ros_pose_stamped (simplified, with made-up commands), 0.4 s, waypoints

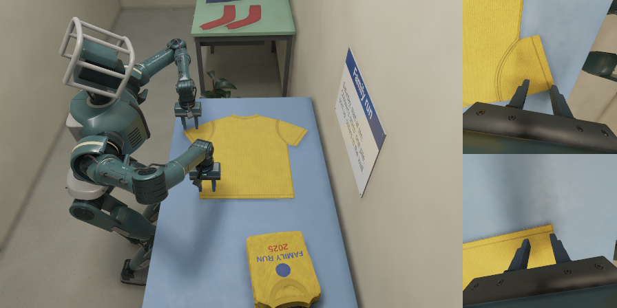R 385 -163 826, 0 -1 -100, -100 1 0, 40. L 294 188 828, 0 0 -100, -100 1 0, 42. Base. Camera 511 -1020 1906, -2 69 -72, 100 1 -3
right_pose: {position: {x: 0.3849, y: -0.1627, z: 0.8261}, orientation: {x: 0.705, y: -0.709, z: 0.002, w: 0.004}}
right_gripper: {position: 0.0398}
left_pose: {position: {x: 0.2942, y: 0.1880, z: 0.8277}, orientation: {x: -0.705, y: 0.709, z: 0.000, w: 0.002}}
left_gripper: {position: 0.0421}
base: {forward: 0.0000, left: 0.0000, turn_left: 0.000}

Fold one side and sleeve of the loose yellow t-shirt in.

right_pose: {position: {x: 0.3819, y: -0.1659, z: 0.7952}, orientation: {x: 0.705, y: -0.709, z: 0.002, w: 0.004}}
left_pose: {position: {x: 0.2963, y: 0.1823, z: 0.7960}, orientation: {x: -0.705, y: 0.709, z: 0.000, w: 0.002}}
base: {forward: -0.0001, left: 0.0000, turn_left: 0.000}
